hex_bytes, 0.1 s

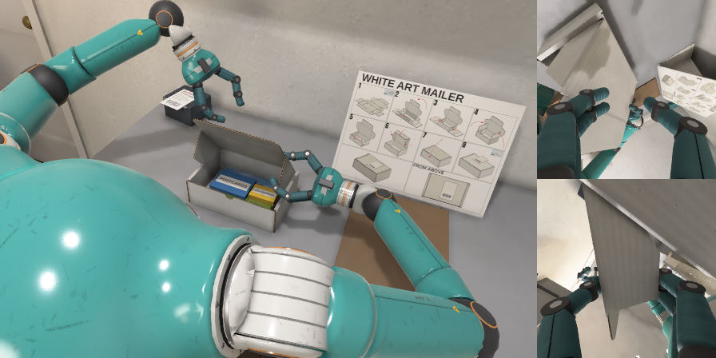R 59 558 654, -89 2 45, -35 60 -72, 50, tips 0 -38 145, 12 29 145, -12 29 145. L -72 467 772, 56 81 -17, 71 -37 60, 47, tips 0 33 145, 12 -32 146, -12 -31 146. Base. Camera 1503, 3 67 75, 100 -5 0

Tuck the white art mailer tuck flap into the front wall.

800800800800800800B808008008008008008008008008007B282080182D84271F9FD800800800800800800800800800800800800
